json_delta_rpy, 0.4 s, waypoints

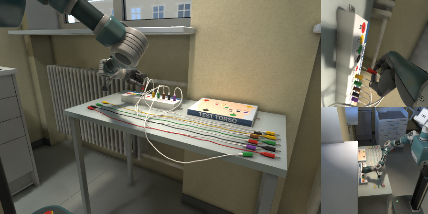R 580 -195 100, 42 -77 -47, 89 46 2, 0, tips 18 36 105, 19 57 108, 6 45 63, -10 43 56, -22 41 51. Base. Camera -287 -780 338, 82 47 -32, 49 -87 1

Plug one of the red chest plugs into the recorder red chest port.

{"arm": {"position": {"x": 22.0, "y": -26.6, "z": -10.0}, "rotation": {"roll": -5.8, "pitch": -2.0, "yaw": 2.9}, "grip": 0.01, "thumb": {"thumb_x": 2.8, "thumb_y": 16.8, "thumb_z": -9.8}, "index": {"index_x": 3.2, "index_y": -15.8, "index_z": -10.2}, "middle": {"middle_x": 0.0, "middle_y": 0.1, "middle_z": 0.0}, "ring": {"ring_x": -0.1, "ring_y": 0.3, "ring_z": -0.2}, "little": {"little_x": 0.5, "little_y": -0.4, "little_z": 0.3}}}
